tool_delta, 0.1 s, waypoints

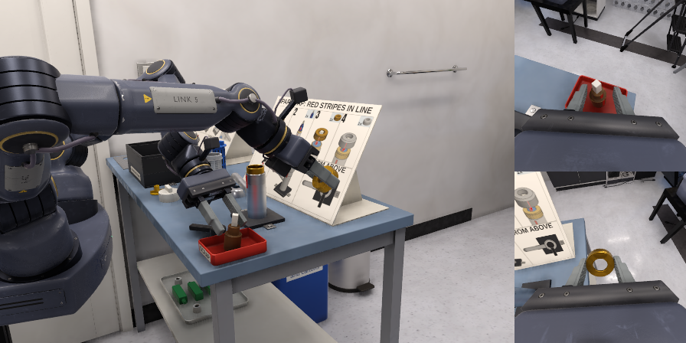R 116 219 749, 70 65 31, 40 0 -91, 49. L -67 316 771, 52 64 -57, -74 0 -68, 48. Base. Camera 377, -1 26 97, 100 4 0

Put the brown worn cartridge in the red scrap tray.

R500499500500500500490 L499500500500500500507 B500500500
